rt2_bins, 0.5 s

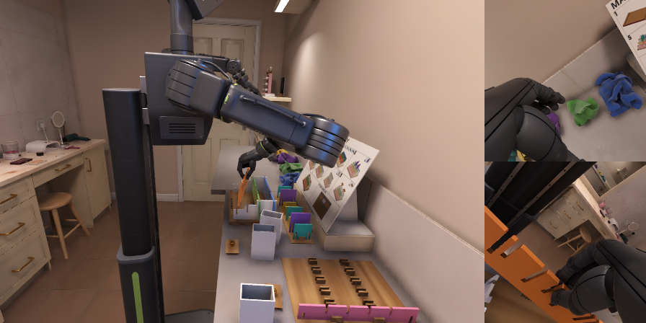R 272 38 177, 0 18 -98, -90 42 8, 0, tips 13 33 105, 21 44 105, 6 45 106, -8 36 47, -18 35 43. L 388 418 417, 0 0 -100, -100 0 0, 81, tips 13 10 103, 18 -89 104, 3 -89 105, -11 -90 102, -24 -88 86. Base. Camera 56 -761 497, 23 93 -30, 97 -23 4

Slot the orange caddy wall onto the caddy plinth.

0 145 185 109 127 128 169 255 128 128 128 128 128 128 128 128 128 128 128 128 128 128 128 128 128 128 128 128 128 0 128 128 128 128 128 128 128 128 128 128 128 128 128 128 128 128 128 128
